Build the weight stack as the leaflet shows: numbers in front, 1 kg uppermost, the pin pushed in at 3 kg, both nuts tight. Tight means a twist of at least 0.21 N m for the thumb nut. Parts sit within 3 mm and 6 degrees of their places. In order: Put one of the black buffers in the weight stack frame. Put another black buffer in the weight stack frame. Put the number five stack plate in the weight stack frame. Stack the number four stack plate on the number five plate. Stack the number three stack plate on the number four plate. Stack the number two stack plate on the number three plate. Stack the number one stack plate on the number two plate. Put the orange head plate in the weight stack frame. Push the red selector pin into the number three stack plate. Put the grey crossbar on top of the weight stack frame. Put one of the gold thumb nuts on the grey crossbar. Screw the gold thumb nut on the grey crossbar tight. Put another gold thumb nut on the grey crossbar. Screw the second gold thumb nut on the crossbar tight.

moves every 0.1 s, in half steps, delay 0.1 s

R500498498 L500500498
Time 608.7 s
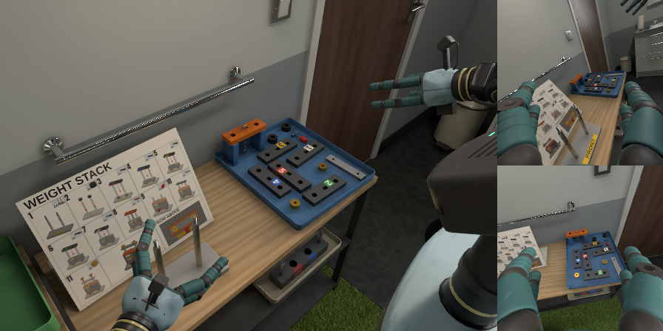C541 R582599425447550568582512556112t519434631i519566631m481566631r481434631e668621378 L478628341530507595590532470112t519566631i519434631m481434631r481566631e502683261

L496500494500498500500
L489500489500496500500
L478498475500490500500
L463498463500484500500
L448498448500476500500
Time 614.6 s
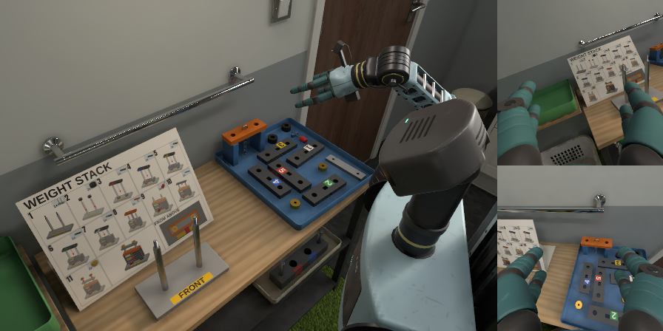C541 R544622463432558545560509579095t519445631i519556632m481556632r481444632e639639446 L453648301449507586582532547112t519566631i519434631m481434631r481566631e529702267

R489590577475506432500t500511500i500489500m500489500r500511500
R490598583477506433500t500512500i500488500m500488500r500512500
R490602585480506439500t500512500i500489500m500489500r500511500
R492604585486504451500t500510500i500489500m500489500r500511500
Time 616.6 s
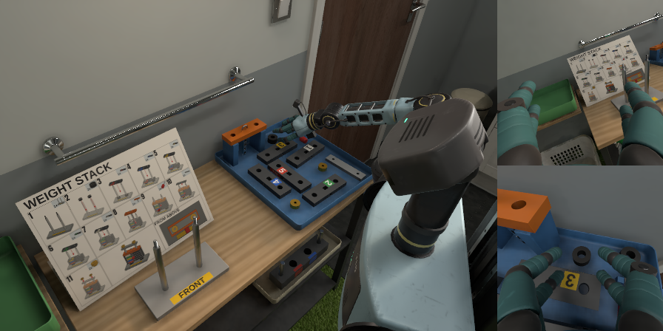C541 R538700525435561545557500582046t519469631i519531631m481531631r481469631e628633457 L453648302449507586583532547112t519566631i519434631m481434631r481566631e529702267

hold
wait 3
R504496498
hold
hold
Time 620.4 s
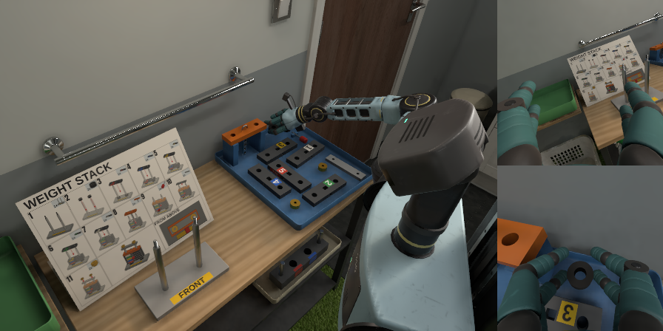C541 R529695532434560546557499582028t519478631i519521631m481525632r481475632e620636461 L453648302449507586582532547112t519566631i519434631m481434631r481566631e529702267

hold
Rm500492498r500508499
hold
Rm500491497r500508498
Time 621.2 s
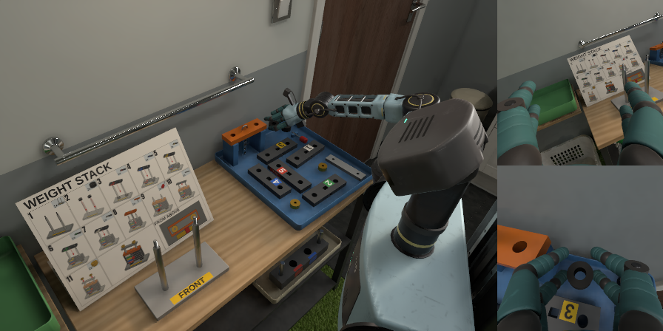C541 R529692532434560546557499582028t519478631i519521631m481524632r481475632e622635460 L453648302449507586582532547112t519566631i519434631m481434631r481566631e529702267

R566496419r500511496
R567492395498494496500m500489497
R552486380497488492500r500511497e567466431
R513478373495476486500m500488497r500512497e546470447
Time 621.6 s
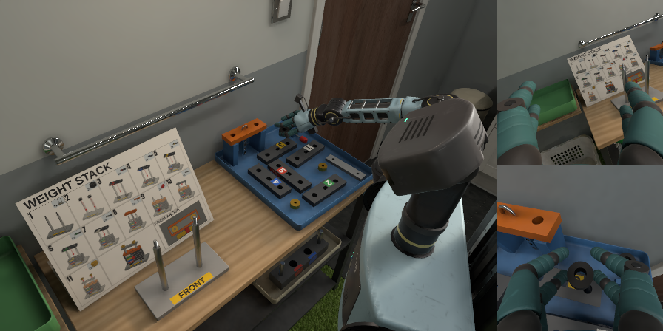C541 R539692520434560546557499582028t519478631i519522631m481524631r481476631e633631452 L453648302449507586582532547112t519566631i519434631m481434631r481566631e529702267

R475470373495468482500e522480470
R439464382494460478500m500487497e498488500
R420460391494456478500r500513497e480504524
R410458396495454480500m500486496
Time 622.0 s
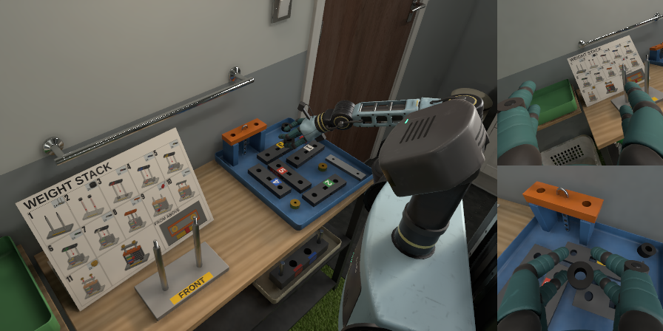C541 R538687499434567534543496590028t519478631i519522631m481524631r481476631e638627445 L453648302449507586582532547112t519566631i519434631m481434631r481566631e529702267

R410458396493452482500r500513496
R414458394493452486500r500514496
R420458389493452488500m500485496
R426458385493452492500
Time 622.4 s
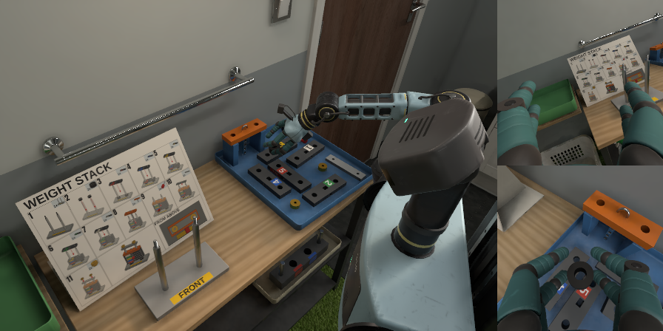C541 R523681482436575515517496598028t519478631i519522631m481524631r481476631e632629452 L453648302449507586582532547112t519566631i519434631m481434631r481566631e529702267

R431458383494452494500r500515496
R435460380494452498500m500484495
R439460380492452501500
R441460378492454503500r500516495
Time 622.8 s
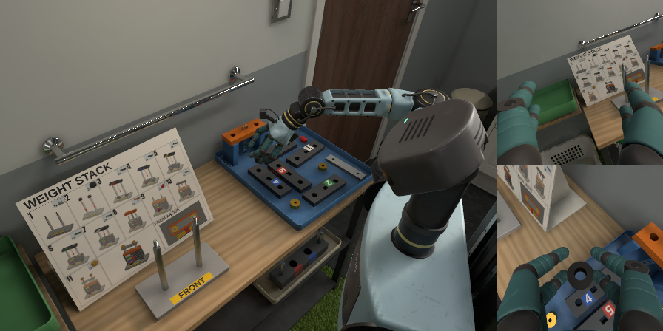C541 R511674462438578494489499599028t519478631i519522631m481524631r481476631e622632460 L453648302449507586582532547112t519566631i519434631m481434631r481566631e529702267

R443460378492454505500m500483495
R441462378492454507500
R441462378491454509500r500517495
R441462378491456511500m500482494
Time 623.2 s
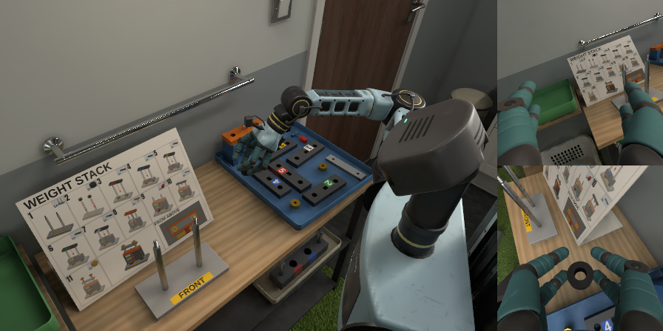C541 R501668441441577475463502593028t519478631i519522631m481524631r481476631e608637466 L453648302449507586582532547112t519566631i519434631m481434631r481566631e529702267

R443462378491456515500e397524517
R443462378489458517500m500481494r500518494e398518509
R443462380489458519500e396516501
R446464386489462519500
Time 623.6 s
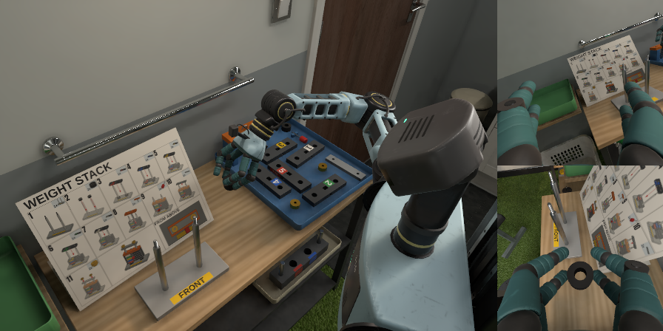C541 R491661419445571456440503580028t519478631i519522631m481524631r481476631e591641470 L452648302449507586582532547112t519566631i519434631m481434631r481566631e529702267

R451468397489466519500r500519494
R462476420491474515500m500480494
R476482444493482513500
R488490469m500480493r500520494
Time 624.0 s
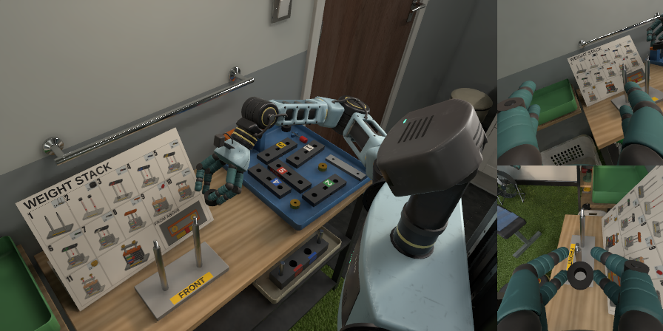C541 R482656401450563441424501566028t519478631i519522631m481524631r481476631e574644468 L452648301449507586582532547112t519566631i519434631m481434631r481566631e529702267

Rm500479493
R500498498
Rr500521493
hold
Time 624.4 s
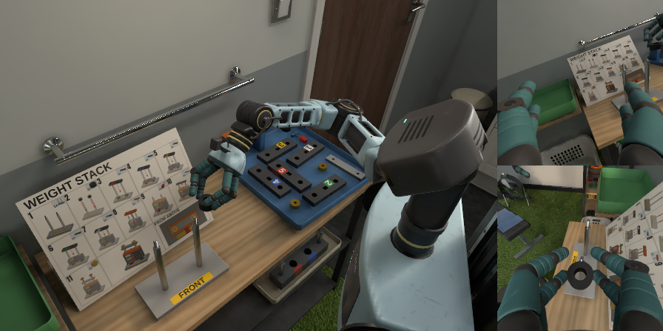C541 R481654397450560438422500563028t519478631i519522631m481524631r481476631e571645468 L453648301449507586582532547112t519566631i519434631m481434631r481566631e529702267

Rm500478492
hold
Rr500522492
R502500502m500477492
hold
Rr500523492
hold
Rm500476491
hold
Rr500524491
R497500492
R487500483m500475491
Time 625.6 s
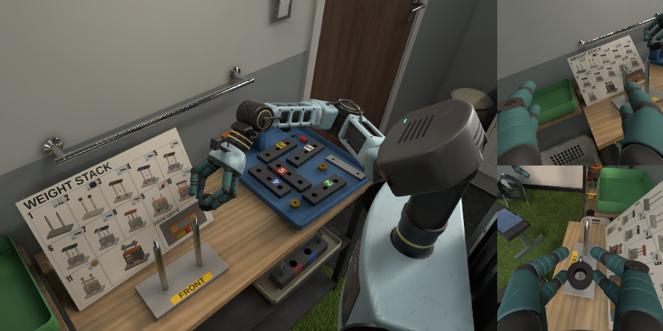C541 R481654397450560438422500563028t519478631i519522631m481524631r481476631e571645468 L453648301449507586583532547112t519566631i519434631m481434631r481566631e529702267

R476502470
R469502462m500475490r500525491
R471510464502500500500
R480518473m500474490
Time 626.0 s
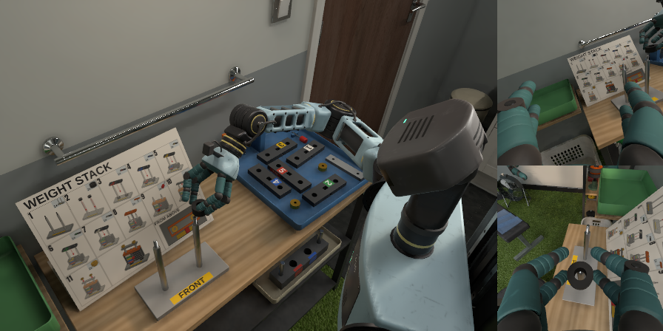C541 R476655392450560438422500562028t519478631i519522631m481524631r481476631e566646466 L452648301449507586582532547112t519566631i519434631m481434631r481566631e529702267

R489528485r500526490
R498536494
R502540500
R502542502
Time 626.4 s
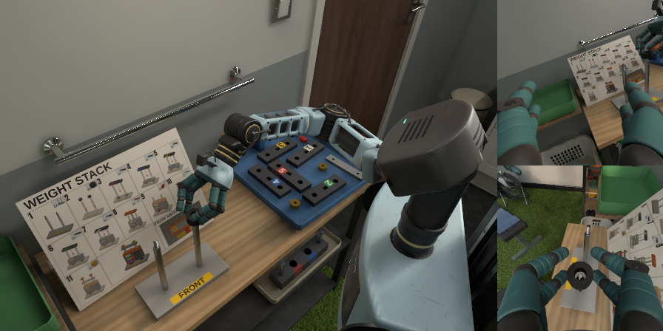C541 R474660390450561438422500563028t519478631i519522631m481523631r481476631e563647465 L452648301449507586583532547112t519566631i519434631m481434631r481566631e529702267

R502552500m500473489r500527490
R502568500
R502584500r500527489
R502596502
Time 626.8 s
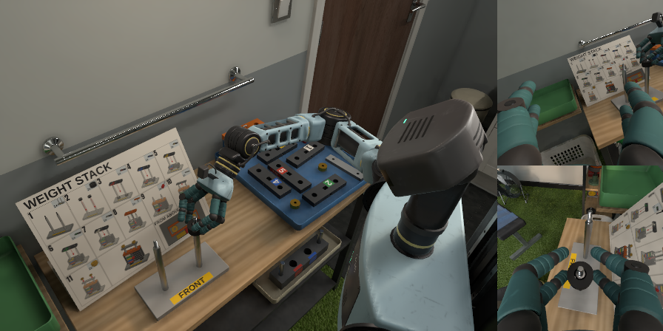C541 R474670390450561438422499562028t519478631i519522631m481523631r481476631e564650465 L452648301449507586583532547112t519566631i519434631m481434631r481566631e529702267

R502604502m500472489r500528489
R502606500e510532495
R502606500m500472488e506530494
R502600500
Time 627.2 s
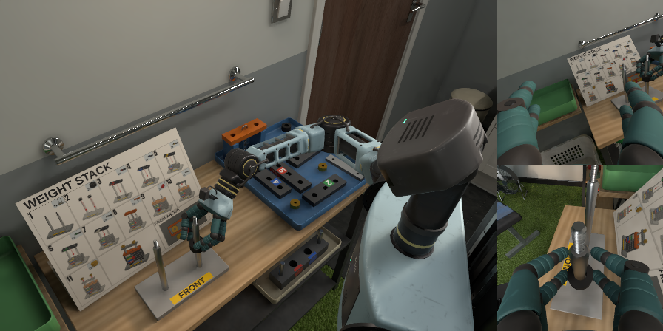C541 R474688390450561438422500562028t519478631i519522631m481523631r481477631e566656464 L452648301449507586583532547112t519566631i519434631m481434631r481566631e529702267

R502584502
R504562500m500471488r500529488
R504544500
R502532500
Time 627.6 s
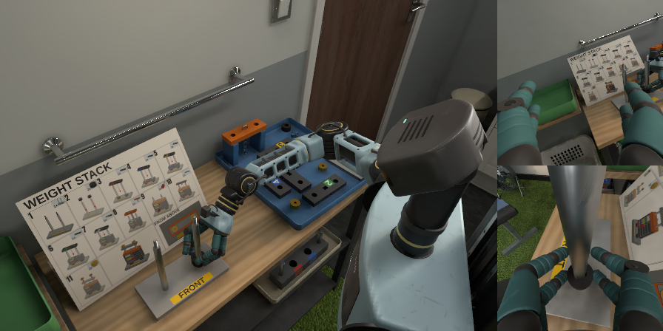C541 R474702390450561438422499562028t519478631i519522631m481523631r481477631e567661463 L452648301449507586583532547112t519566631i519434631m481434631r481566631e529702267

R502522500
Rm500470487r500530488
R502504500
Rr500530487
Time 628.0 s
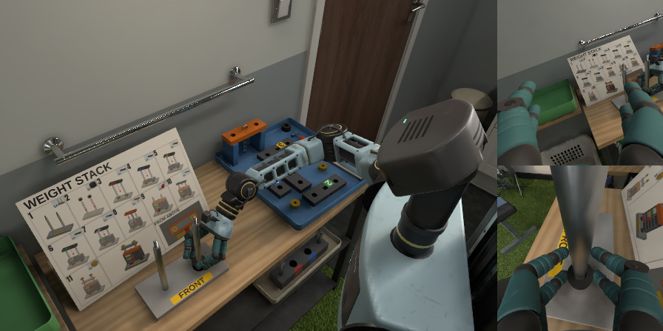C541 R474705390450561438422499562028t519478631i519522631m481523631r481477631e567663463 L452648301449507586583532547112t519566631i519434631m481434631r481566631e529702267

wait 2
Rt500491500i500509500m500478490r500522490
Rm500480491r500520491
Ri500508500m500481491r500519491
Rm500482492r500518492
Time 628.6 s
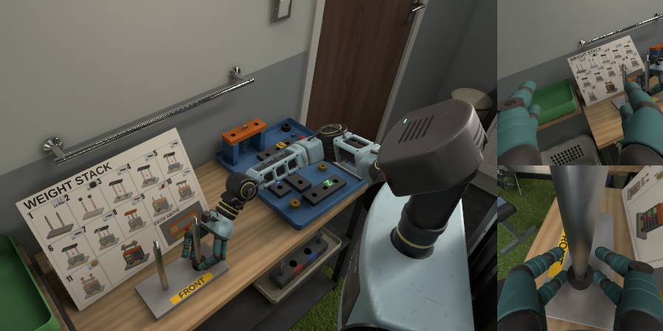C541 R474705390450561438422499563042t519470631i519528631m481524631r481477630e567663462 L452648301449507586583532547112t519566631i519434631m481434631r481566631e529702267

Rm500483493r500516493
Rm500484494r500515494
Rm500486495r500514495
Rm500487495r500513496
Rm500488496r500512497
Rm500489497r500510498
Rm500491497r500509498
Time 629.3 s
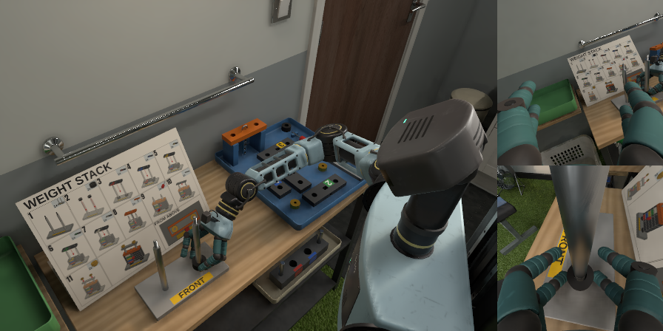C541 R474705390450561438422499563046t519469631i519531631m481524629r481476629e567663462 L452648301449507586583532547112t519566631i519434631m481434631r481566631e529702267

Rm500492498r500508498
R504498502m500493498r500507499
R511490509m500494499r500506499
R520478521m500496499r500505499
R531464536m500497500r500503499
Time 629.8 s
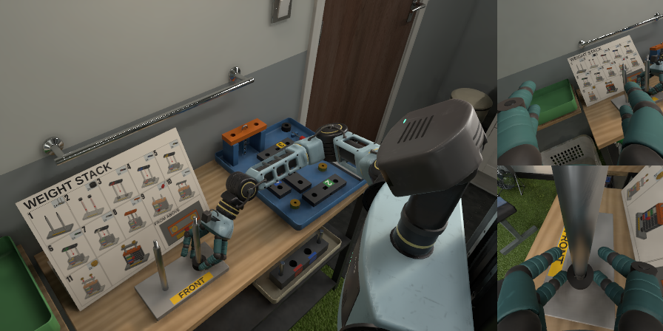C541 R475705391450561438422499563046t519469631i519531631m481525630r481475630e568663463 L452648301449507586583532547112t519566631i519434631m481434631r481566631e529702267

R537456545m500498500r500502500
R535458542m500505501r500495501
R528466532m500508502r500492502
R517480519m500508501r500492501
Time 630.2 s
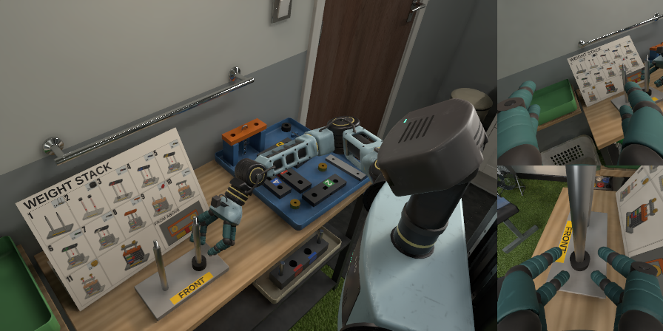C541 R480698398450561439422499563046t519469631i519531631m481524630r481476630e575658466 L453648302449507586583532547112t519566631i519434631m481434631r481566631e529702267

hold
hold
hold
R502498500
L502504500
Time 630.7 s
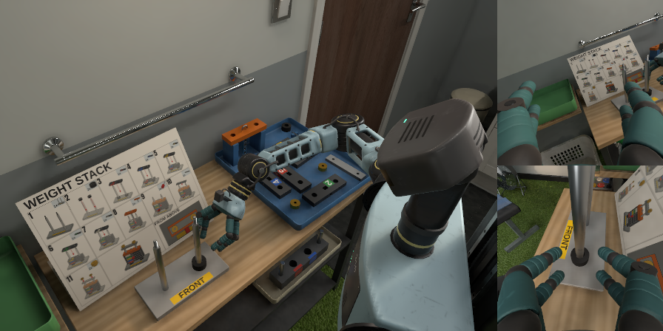C541 R481696399450561438422499563046t519469631i519531631m481531631r481469631e578657467 L452648301449507586583532547112t519566631i519434631m481434631r481566631e529702267

R502496500e498506502 L502512500e500512500
Re498514502 L502522500e500522500
Re498522502 L502530500e498534498
Re498528502 L502536500e498540498
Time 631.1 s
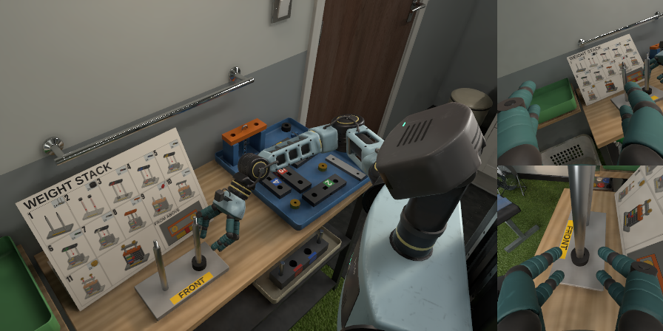C541 R482696400450561438422499563046t519469631i519531631m481531631r481469631e578658467 L453650302449507586582532547112t519566631i519434631m481434631r481566631e529704267

Re498532502 L502542500e498544498
Re496534502 L502546500e498548500
Re496534502 L502546498e498548500
Re496532502 L502544498e498546500
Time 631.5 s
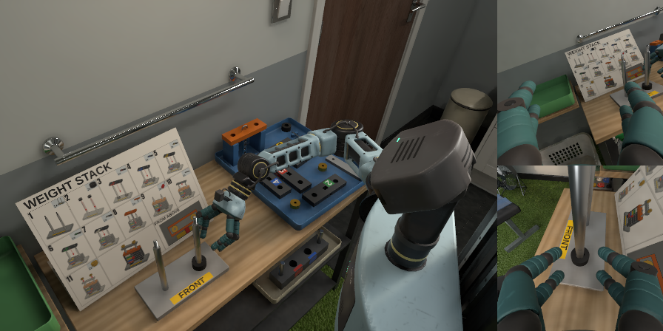C541 R482696400450561438422499563046t519469631i519531631m481531631r481469631e578662468 L453658302449507586582532547112t519566631i519434631m481434631r481566631e529711267

R502500498e496530502 L502538500e498540500
Re496524500 L502530500e500532500
R502502500 L502520500e500522500
hold
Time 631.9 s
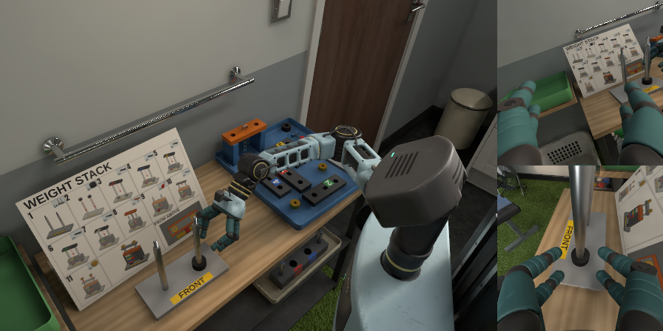C541 R482696399450561438422499563046t519469631i519531631m481531631r481469631e577668468 L453664302449507586582532547112t519566631i519434631m481434631r481566631e529718267

L502504500
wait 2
R507500510503506492500t500503500i500496500m500497500r500504500
R516498521507512483500t500506499i500491499m500491499r500509499
R529498540516524473500t500502500i500497500m500497500r500503500
